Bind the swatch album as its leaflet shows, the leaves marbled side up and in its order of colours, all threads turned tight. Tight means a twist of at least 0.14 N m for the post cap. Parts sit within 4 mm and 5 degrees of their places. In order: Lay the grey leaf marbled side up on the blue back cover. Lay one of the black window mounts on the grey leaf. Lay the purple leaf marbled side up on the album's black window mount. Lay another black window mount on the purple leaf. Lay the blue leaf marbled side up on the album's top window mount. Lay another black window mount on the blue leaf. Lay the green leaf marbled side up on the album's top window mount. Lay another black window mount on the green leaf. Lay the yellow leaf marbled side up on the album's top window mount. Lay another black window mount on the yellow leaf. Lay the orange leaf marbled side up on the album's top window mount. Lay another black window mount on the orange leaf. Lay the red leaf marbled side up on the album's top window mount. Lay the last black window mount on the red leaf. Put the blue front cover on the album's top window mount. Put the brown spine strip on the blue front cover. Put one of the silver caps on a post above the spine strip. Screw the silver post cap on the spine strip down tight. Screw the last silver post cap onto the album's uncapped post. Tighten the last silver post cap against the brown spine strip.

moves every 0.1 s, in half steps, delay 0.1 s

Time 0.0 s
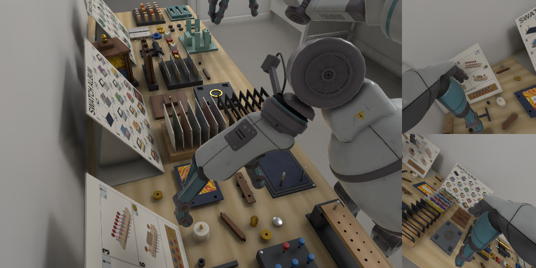C543 R530584486501600500408500460119t521486652i530630654m506630655e610603561 L510600320500600500592500540119t522514652i530370654m506370654e617610283

hold
Ri499500500m500498500
Ri497500500m500476498
Ri494500500m501446482
Ri493500499m502435454
Rm502454449
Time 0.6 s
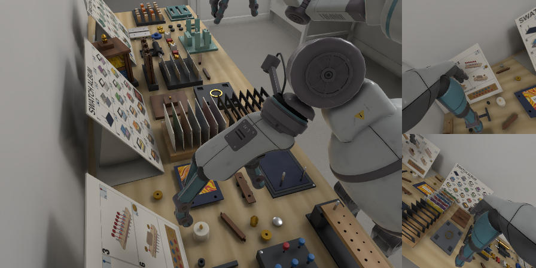C543 R530584486501600500408500460101t521486652i525629653m506586643e610603561 L510600319500600500592500540119t522514652i530370654m506370654e617610283

Rm502481465
hold
Rm500499492
hold
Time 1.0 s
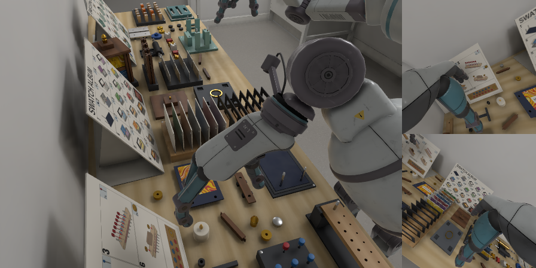C543 R530584486501600500408500460083t521486652i522626654m508554598e610603561 L510600319500600500592500540119t522514652i530370654m506370654e617610283

Lt500502500i500497499m500499500
Lt500510496i500488494m500493496
Lt499518490i500479486m500483489
Lt501524484i500475480m500480486
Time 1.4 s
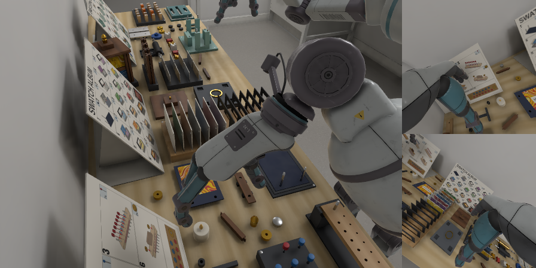C543 R530584486501600500408500460083t521486652i522626654m508554593e610603561 L510600319500600500592500540119t521520649i530364651m506365652e617610283

Lt503521483m500481485
Lt501512489i500492491m500490491
Lt497505494i500496496m500491492
Lt498502497m500495495
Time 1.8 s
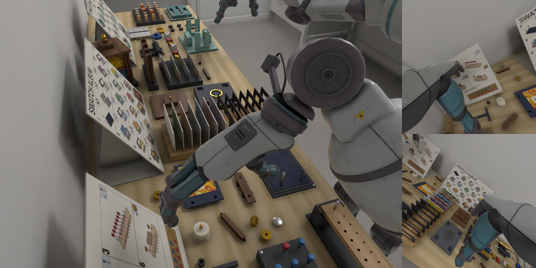C543 R530584486501600500408500460083t521486652i522626654m508554593e610603561 L510600319500600500592500540119t523543632i530343633m506344636e617610283

Li500498498
B499499500
B497496500
B495492501
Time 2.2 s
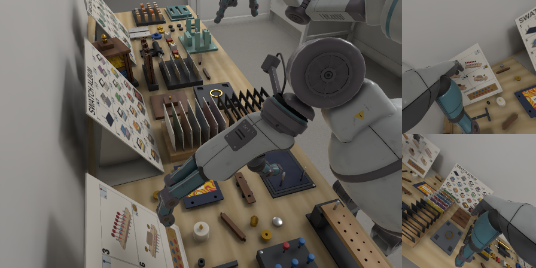C543 R530584486501600500408501460083t521486652i522626654m508554593e610603562 L510600320500600500592500540119t521545630i530340630m506340631e617610284

B492489501
B489485501
B486481501
B484478502
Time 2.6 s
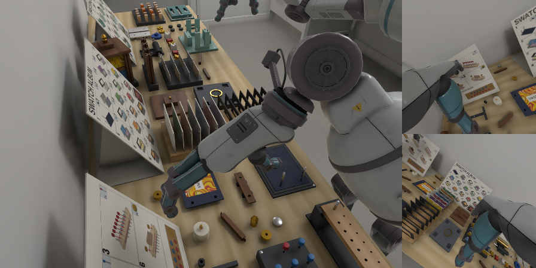C543 R531584492501600500408501460083t521486652i522626654m508554593e611603570 L511600326500600500591500541119t521545630i530340630m506340631e619610292

B482475502
B480472502
B479470503
B477468503
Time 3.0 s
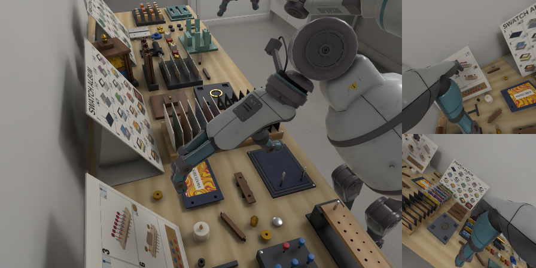C543 R533584505501600500409501460083t521486652i522626654m508554593e613603583 L515600338500600500591500541119t521545630i530340630m506340631e623610305

B475466503
B474464503
B473463503
B473462503
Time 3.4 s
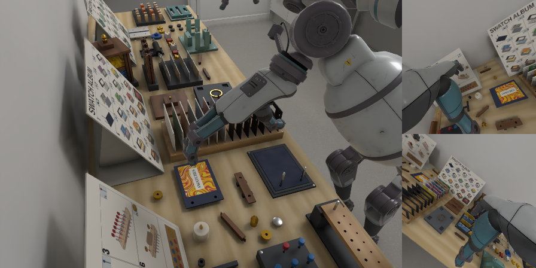C543 R537584522501600500409501459083t521486652i522626654m508554593e616603601 L520600355500600500591500542119t521545630i530340630m506340631e628610323

B473462503
B473462503
B472462503
B473462503
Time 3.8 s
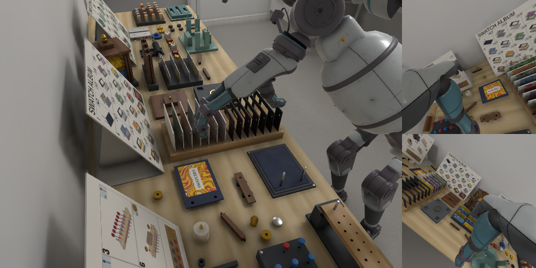C543 R540584541501600500409501458083t521486652i522626654m508554593e618603621 L525600374500600500590500543119t521545630i530340630m506340631e634610343

B474464503
B475465503
B476467503
B478469502
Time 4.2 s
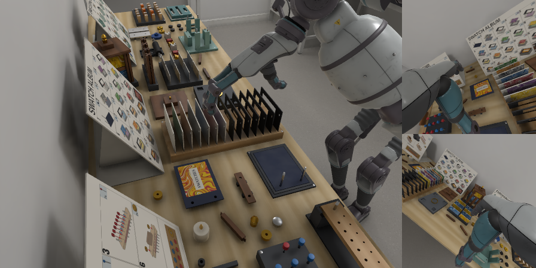C543 R543584560501600500410500457083t521486652i522626654m508554593e620603639 L530600393500600500590500544119t521545630i530340630m506340631e638610361

B479472502
B481474502
B484477502
B486480502
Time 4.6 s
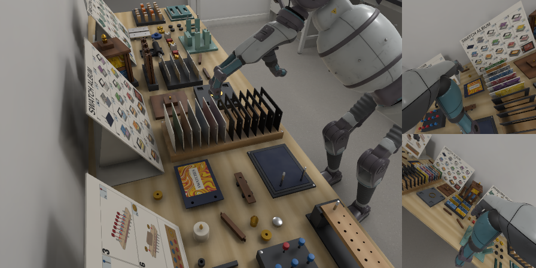C543 R545584572501600500410500456083t521486652i522626654m508554593e622603652 L533600405500600500590500544119t521545630i530340630m506340631e641610375

B488484501
B491487501
B494491501
B496495501
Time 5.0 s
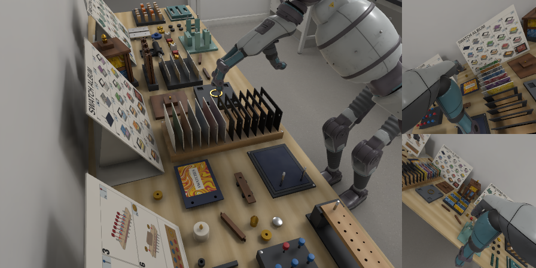C543 R546584580501600499410500456083t521486652i522626654m508554593e623603659 L534600413500600500590500545119t521545630i530340630m506340631e643610382

hold
hold
hold
hold
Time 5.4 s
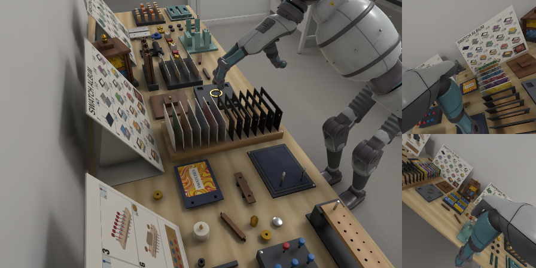C543 R546584580501600500410500456083t521486652i522626654m508554593e623603659 L535600413500600500589500545119t521545630i530340630m506340631e643610382

hold
hold
Re495508495
Re488518487
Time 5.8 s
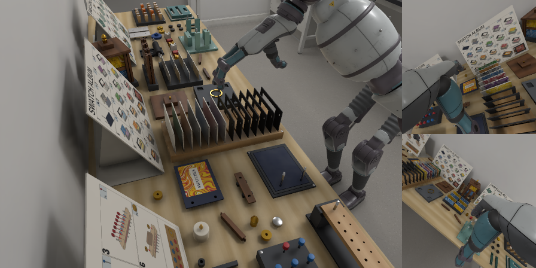C543 R546584580501600500410500456083t521486652i522626654m508554593e622604659 L535600413500600500589500545119t521545630i530340630m506340631e643610382

Re485524483
Re483526480
R500500502e482526478
Re482526478
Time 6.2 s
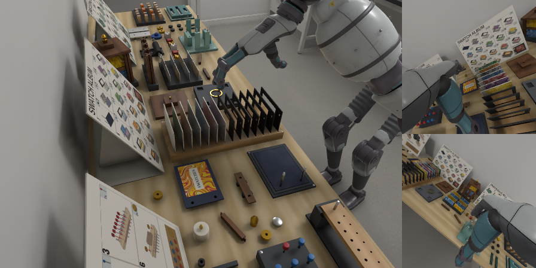C543 R546585580501600499410500456083t521486652i522626654m508554593e619610655 L534600413500600500589500545119t521545630i530340630m506340631e643610382

Re480526476
Re481526474
R494502487500502500500t500503501i500496501 L502500498500500502500t500496503i500504504m500503504
R485508462498504500500t500506501i500493500e491476506 L505502497499500504500t500493507i500507507m500507507
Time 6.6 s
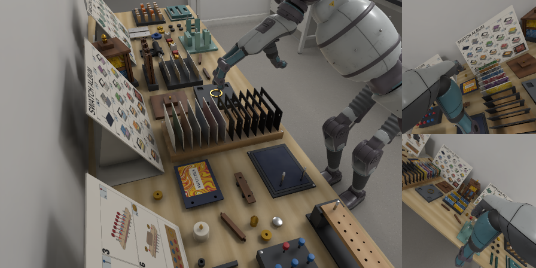C543 R546585580501600499410500456083t521486652i522625654m508554593e615614650 L534600413500600500589500545119t521544630i530340630m506340632e644610382

R474512436496504499500t500509501i500491500 L507504493496502507500t500490510i500510509m500510509
R466518416496506499500t500510500i500492499 L512504490495502513500t500489509i500510509m500511509
R463520407494506499500t500510500i500492499 L515504487495502515500t500489508i500511509m500511509
R463518409494506501500t500510500i500491500e467436504 L515504487495504515500t500491505i500511508m500511508
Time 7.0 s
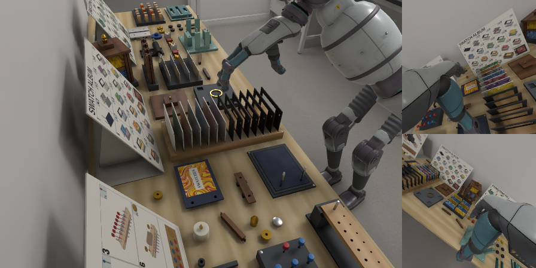C543 R540588565502600498409501460065t522498653i522613655m508554593e610600653 L536601411492600497590508544119t521533641i530352642m506352643e649613379

R465518418492506500500t500511500i500490500e464442495 L514504489493504513500t500494503i500506504m500505504
R471516429492506500500t500511500i500489500e466464487 L512504490495502513500t500497501i500504502m500504502
R473514440t500511500i500489500e458510465 L510506492496502511500t500498502
R473512440493504503500t500511500i500490500e449542447 L510504492496502511500t500503500i500503501m500502501
